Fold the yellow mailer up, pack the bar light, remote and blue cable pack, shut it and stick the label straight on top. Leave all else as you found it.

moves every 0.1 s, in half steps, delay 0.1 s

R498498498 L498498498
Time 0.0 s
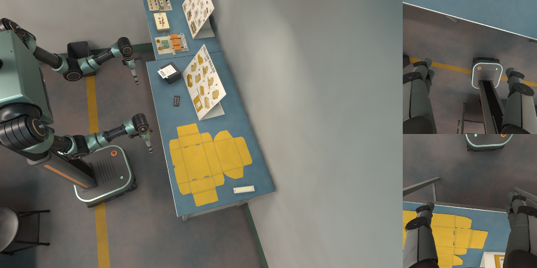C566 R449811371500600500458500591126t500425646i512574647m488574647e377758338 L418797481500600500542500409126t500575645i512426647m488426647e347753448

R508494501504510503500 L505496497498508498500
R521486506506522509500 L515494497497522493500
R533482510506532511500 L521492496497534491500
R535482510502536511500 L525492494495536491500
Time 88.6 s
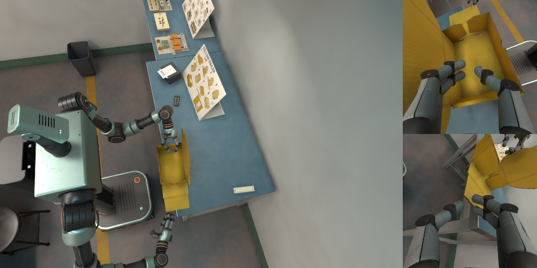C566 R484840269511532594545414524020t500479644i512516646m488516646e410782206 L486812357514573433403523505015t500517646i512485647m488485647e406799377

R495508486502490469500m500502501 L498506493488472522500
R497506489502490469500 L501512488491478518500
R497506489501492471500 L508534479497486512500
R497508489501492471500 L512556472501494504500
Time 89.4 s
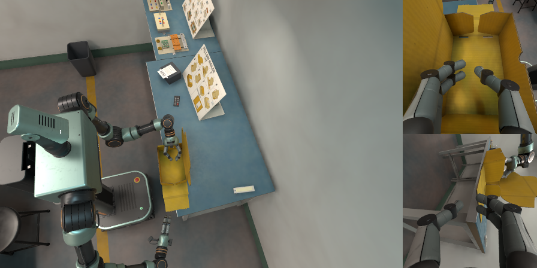C566 R484845264510526596504403526022t500480645i512518646m488519647e412785210 L490829349516571431401507485015t500517646i512485647m488485647e404799369

R500554508 L499540502502498499500
R502554517 L498538501
R497534541 L498524501502500501500
R490506561
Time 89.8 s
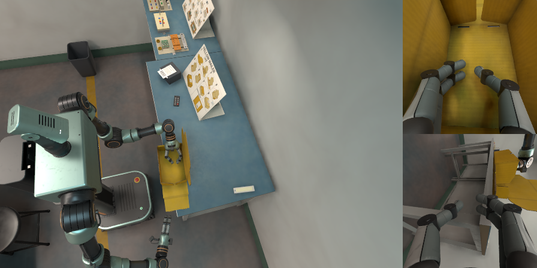C566 R484855266511526596502403525022t500480645i512519646m488519647e416791218 L490837348517571432402509484014t500517646i512485647m488486645e403799369

R489478565
R492458554 Lm500498502
R499436535495500495500 Lm500498502
R503420519490500489500
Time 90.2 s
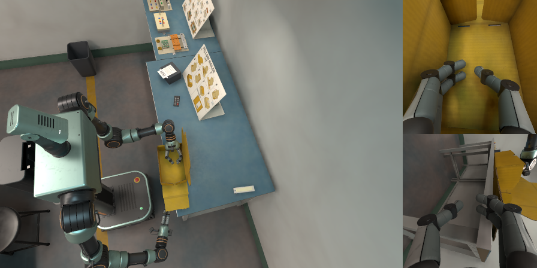C566 R483851278511526596502404526022t500480645i512519646m488519647e409791217 L490837348517571432402509485014t500517646i512485647m488486645e403799369

R509412519487496486500 Lm500497502
R517416529485494488500
R525422538485490488500 L496510501
R530430543483488487500i500501500 Lm500497503
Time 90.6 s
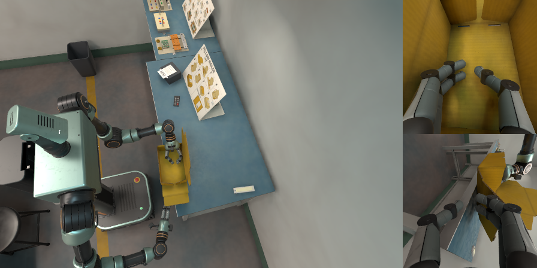C566 R485834283511535593492407536021t500480645i512518646m488518647e408784209 L490837348517571432402509485014t500517646i512485647m488486646e403799369

R535438553481486487500 Lm500496503
R538448560480488490500i500502501
R539458564480488490500i500503501 Lm500495503
R539464571478488490500
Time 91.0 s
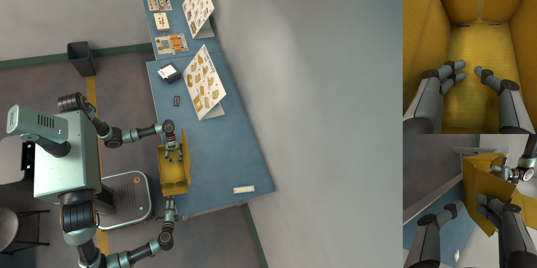C566 R492822293506547588481414547021t500480645i512518647m488518647e416789216 L490837348518571432402510485014t500517646i512485647m488486646e403799369

R536474576478490488500 Lm500494503
R530482572480492489500
R518490548486494492500 Lm500493503
hold
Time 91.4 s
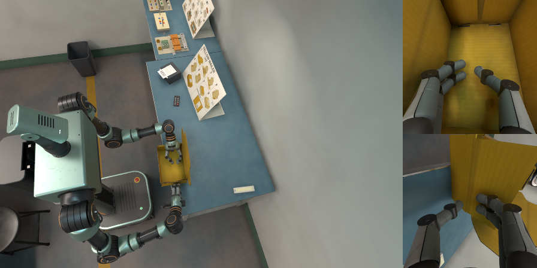C566 R499818307504558581471423557022t500480645i512519647m488518647e424798235 L490837349517571432402510485014t500517646i512485647m488486646e403799369

hold
Lm500492503
hold
Lm500492503
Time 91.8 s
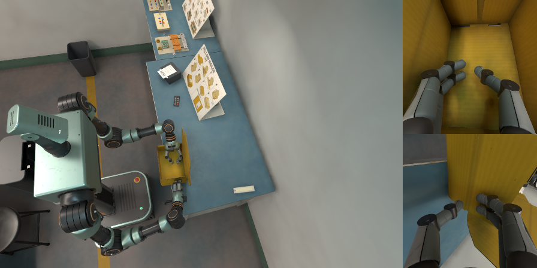C566 R500818308504560580470424558022t500480645i512519647m488518647e424798236 L490837349517571432402509485014t500517646i512485647m488486646e403799369

R499502502
R501502502 Lm500491503
hold
hold
Ri500501500
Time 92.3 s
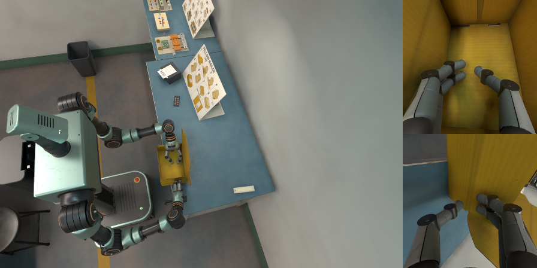C566 R500818308504560580470424558022t500480645i512519647m488518647e424798236 L490837348517571432402509485015t500517646i512485647m488485646e403799369

Lm500491504
R504500509498500499500
R509500521494500498500
R508500531484502498500 Lm500490504
R501502535472506495500
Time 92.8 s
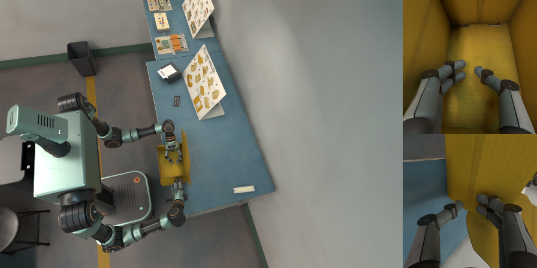C566 R501819312504563577469427561021t500480645i512518646m488518647e425800243 L490837349517571432402509485014t500517646i512485647m488485646e403799369

R495506534466508495500i500503501m500501500
R493514533466510495500i500505502
R494524529468510496500i500507503
R496530524474508497500
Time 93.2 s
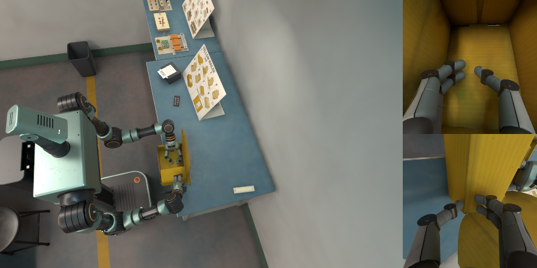C566 R500821317511578561471444578021t500480645i512517645m488519647e422802262 L490837349517571432402509485015t500517646i512485647m488485647e403799369

R496536514482506499500i500507503 Lm500490503
R497538505491504502500
R497542503494504509500t500494500i500508501m500506500
R499544504489502518500t500494500i500506500 Lm500489504
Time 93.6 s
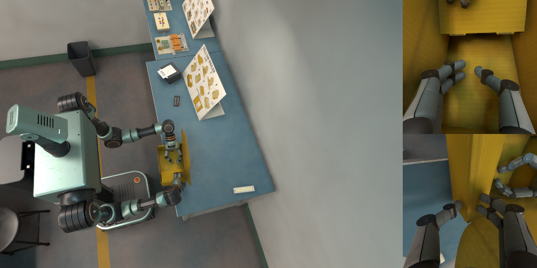C566 R500827318512584554475450583030t500477646i512527648m488521647e420802269 L490837349517571432402509485015t500517646i512485647m488485646e403799369

R499546504487502519500t500494500m500505500
R499548502488502513500t500498500i500500499
R501538498t500505500i500498499
R501518496t500505500m500499500
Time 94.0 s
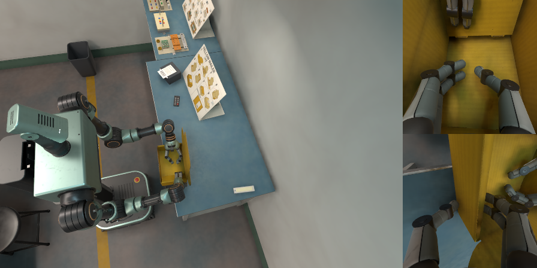C566 R500836319505588548480454586039t500473645i512531647m488529647e422801272 L490837349517571432402509485015t500517646i512485647m488485646e403799369

R500504494502500501500t500500499i500498499m500498499
R500500494510498501500t500507498i500490498m500490498
R500500492516496502500t500516494i500483495m500482495
R501496490520496501500t500522491i500479494m500478493
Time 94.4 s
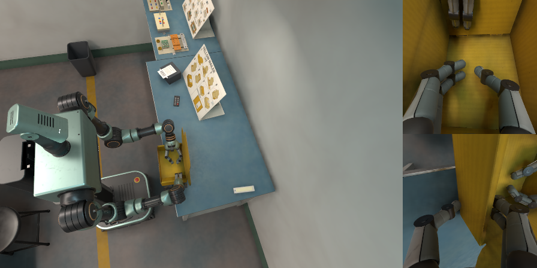C566 R500836318503585553479449583028t500479644i512524646m488523646e423801267 L490837349517571432402509485015t500517646i512485647m488485647e403799369

R500494492522496502500i500485496m500484495
R500492492524496502500t500520492i500485496m500484495
R500492492522498504500t500519493m500483494
R502492494516500502500i500483494m500482493 Lm500488504
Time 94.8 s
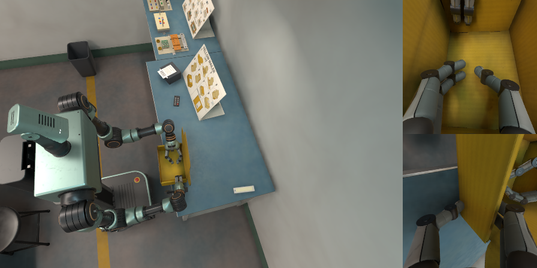C566 R500836317500577564479437575022t500483643i512523647m488522647e424802259 L490837349517571432402509485014t500517646i512485647m488485646e403799369

R501492498504500501500m500481492
R499494502490502499500t500517493i500482493m500480492
R499498504482504497500 Lm500487504
R499502504478504498500
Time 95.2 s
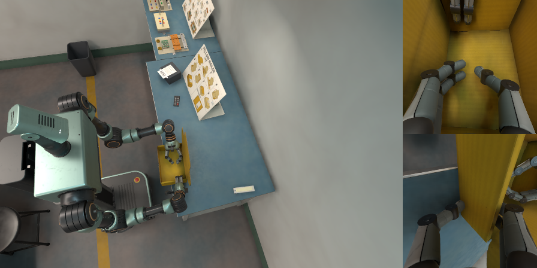C566 R500836317502580560480441578020t500483643i512520646m488520646e424802262 L490837348517571432402509485015t500517646i512485647m488485647e403799369

R501506504476504498500 Lm500487503
R501510504475504500500t500518492i500486495m500484494
R499510504479504501500
R499510502
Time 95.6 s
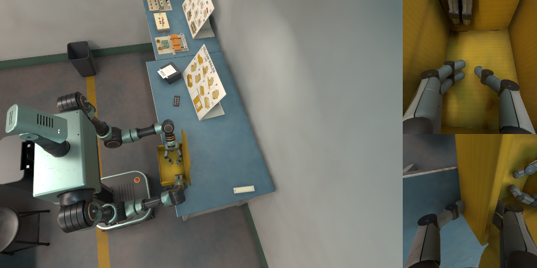C566 R500836317504588547481455587018t500484643i512519645m488519645e423801271 L490837348517571432402509485015t500517646i512485647m488483646e403799369

R500510500496500501500 Lm500489504
R500510500 Lm500489504
hold
Lm500490504
hold
R500508500504498501500
